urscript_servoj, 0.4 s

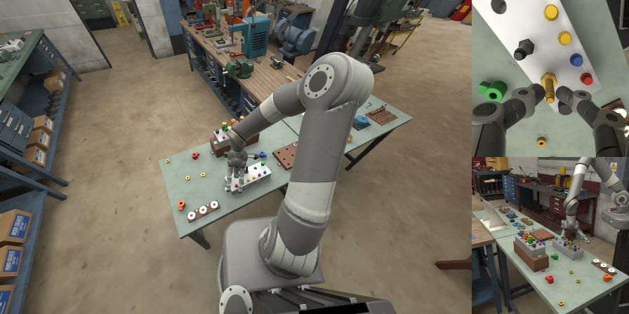R joints 24 34 42 126 -49 42 -132, 465 100 113, -4 1 -100, -97 22 4, 13, tips 0 -19 176, 30 122 159, 0 17 178, -30 123 159. Torso joints 867. Base. Camera 13 150 867, 59 -6 -81, -9 -100 0
servoj([0.4149, 0.6002, 0.7344, 2.1906, -0.8501, 0.7289, -2.3062])
rq_move(233)
set_thumb([0.000, -0.019, 0.176])
set_index([0.030, 0.122, 0.159])
set_middle([0.000, 0.017, 0.178])
set_ring([-0.030, 0.123, 0.159])
set_torso([0.867])
set_base([0.000, 0.000, 0.0000])

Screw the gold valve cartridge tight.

servoj([0.3997, 0.5918, 0.7109, 2.1910, -0.8207, 0.7125, -2.2009])
rq_move(255)
set_thumb([0.000, -0.006, 0.171])
set_middle([0.000, -0.001, 0.171])
set_ring([-0.030, 0.123, 0.158])
set_base([0.000, 0.000, 0.0003])
